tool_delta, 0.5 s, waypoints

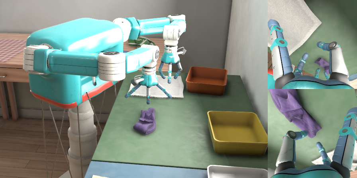R 63 666 1352, 0 100 1, 3 -1 100, 37, tips 0 -26 123, 96 0 108, 0 25 123, -96 0 108. L 171 623 1509, 0 100 -1, 99 -1 -11, 38, tips 0 26 123, 94 0 110, 0 -26 123, -96 0 108. Base. Camera 1545, 0 42 91, 100 0 0

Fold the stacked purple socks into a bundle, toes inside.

R500501564500499499500t500500500i500500501m500500501r500500499 L500500500500500500500t500501500i502500498m500500499r501500501 B500500500
